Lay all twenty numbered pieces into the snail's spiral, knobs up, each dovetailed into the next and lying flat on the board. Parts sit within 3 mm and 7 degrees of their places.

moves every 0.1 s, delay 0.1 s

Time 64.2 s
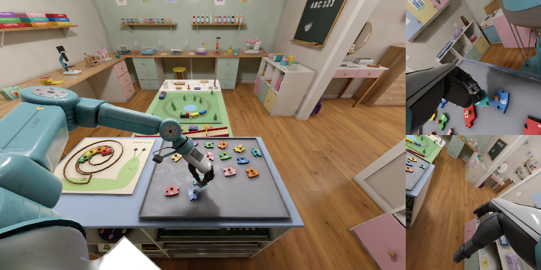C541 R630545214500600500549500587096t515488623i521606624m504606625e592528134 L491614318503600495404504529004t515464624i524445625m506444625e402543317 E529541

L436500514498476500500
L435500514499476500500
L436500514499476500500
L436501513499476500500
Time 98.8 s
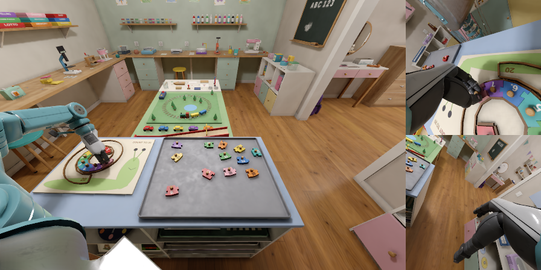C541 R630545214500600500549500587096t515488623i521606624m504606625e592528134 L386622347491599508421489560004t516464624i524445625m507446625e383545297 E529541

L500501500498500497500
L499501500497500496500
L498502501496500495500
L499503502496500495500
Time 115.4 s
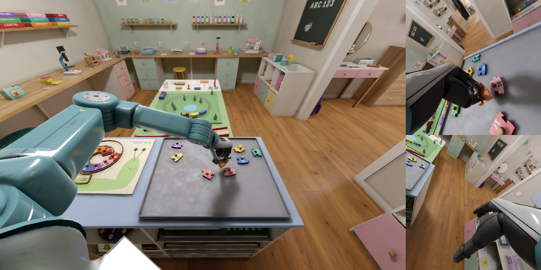C541 R630545214500600500549500587096t515488623i521606624m504606625e592528134 L512614344498600504426501433003t515464624i524444626m506447625e421548326 E529541

L436500512501483502500e452497479
L436501512501482502500e454496476
L436501512501482502500e457496473
L436500512501483502500
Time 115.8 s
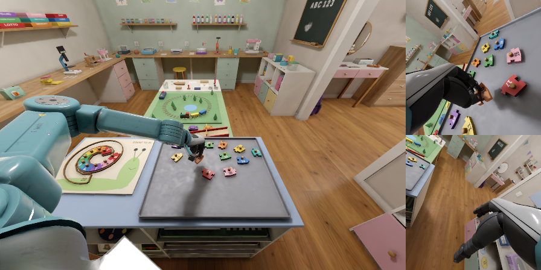C541 R630545214500600500549500587096t515488623i521606624m504606625e592528134 L485614349495600505445501416003t515464624i525444626m506447625e401547316 E529541

L436500513501483502500
L437500513500482502500
L437500512500482502500
L436500512501483502500
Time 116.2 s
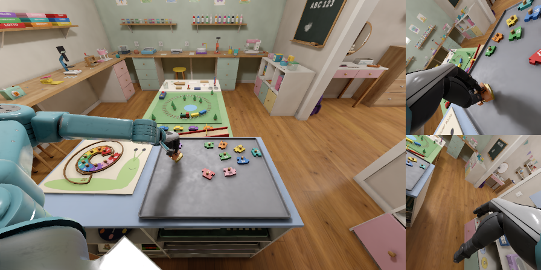C541 R630545214500600500549500587096t515488623i521606624m504606625e592528134 L459614354492600504468501405003t515464624i525444626m506448625e387545302 E529541

L436500512501483502500
L436500512500482502500
L436500513500482502500e485497475
L436500513500483503500m501501500e487499478
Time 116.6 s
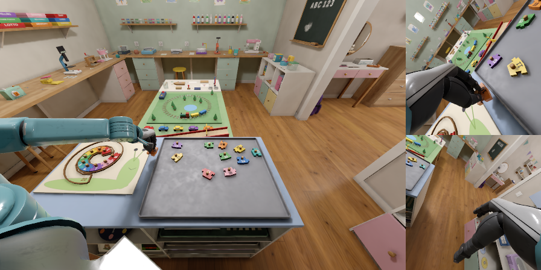C541 R630545214500600500549500587096t515488623i521606624m504606625e592528134 L435614358490599502489501401003t515464624i525444626m506448625e380543293 E529541

L437500512500483503500e489501480
L439500512501483502500i498505498e493499484
L442501511501484502500
L450503510500486502500
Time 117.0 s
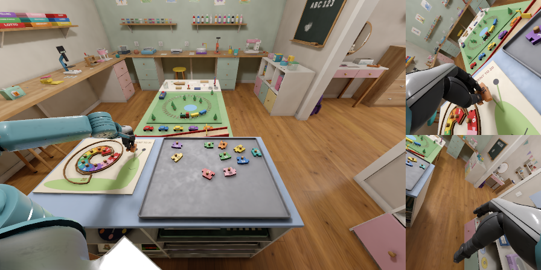C541 R630545214500600500549500587096t515488623i521606624m504606625e592528134 L409614363486599500514501401003t515464624i524444626m507447626e376543284 E529541

L460506508500489502500
L475510505500493502500
L488513503500496502500
L496509501
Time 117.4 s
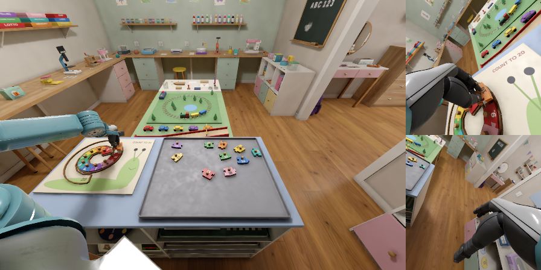C541 R630545214500600500549500587096t515488623i521606624m504606625e592528134 L392617366485599497530502405003t515464624i524444625m507447626e375542283 E529541

hold
L500500500
hold
hold
L500502500501499502500
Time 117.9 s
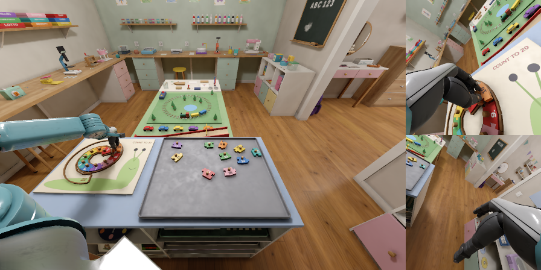C541 R630545214500600500549500587096t515488623i521606624m504606625e592528134 L391619367483599497531502405003t515464624i524444625m507447625e376543284 E529541

L500504499502497503500
L500505499
L500504499
L500502498
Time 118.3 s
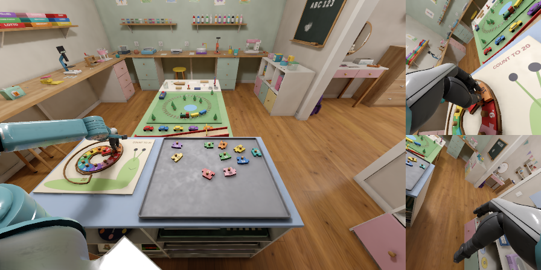C541 R630545214500600500549500587096t515488623i521606624m504606625e592528134 L390620366481598498534505406003t515464624i524444625m507447625e376543285 E529541

L501501497500501500500
L500501498500502500500
L498501500500502500500
L497500500
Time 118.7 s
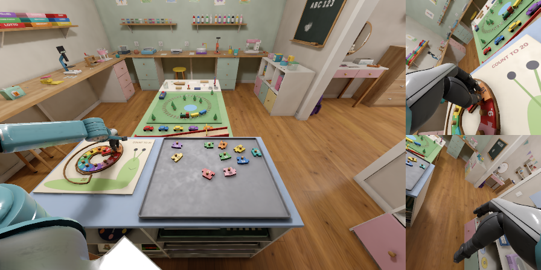C541 R630545214500600500549500587096t515488623i521606624m504606625e592528134 L391621366481598499532505405003t515464624i524444625m507447625e376543285 E529541

L497500500
hold
L499502500500500499500
L499503500499500497500
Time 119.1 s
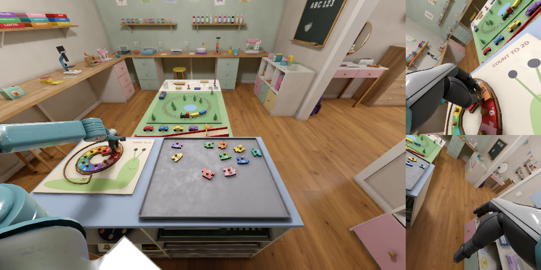C541 R630545214500600500549500587096t515488623i521606624m504606625e592528134 L390621366481598499532505405003t515464624i524444625m507447626e376543284 E529541

L498502501498500494500
L499501502499500494500
L500500501501499495500
L500501500502499496500
